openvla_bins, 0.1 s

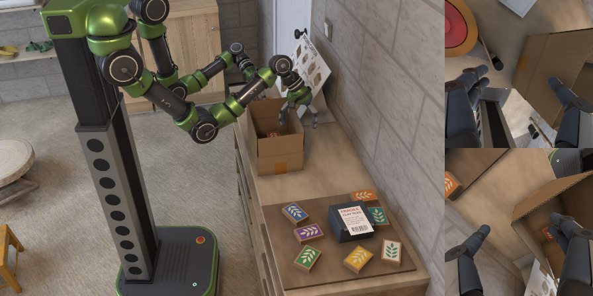R 281 -93 1635, 7 81 59, -92 -17 34, 98, tips 0 -58 145, 12 57 147, -12 57 147. L 165 -214 1956, 36 91 22, 29 11 -95, 99, tips 0 59 145, 12 -58 146, -12 -58 147. Base. Camera 1193, -8 -79 -61

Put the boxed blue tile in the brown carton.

129 147 116 126 140 139 198 128 128 128 128 128 128 128 128 128 128 128 128 128 128 128 201 128 128 128 128 128 128 128 128 128 128 128 128
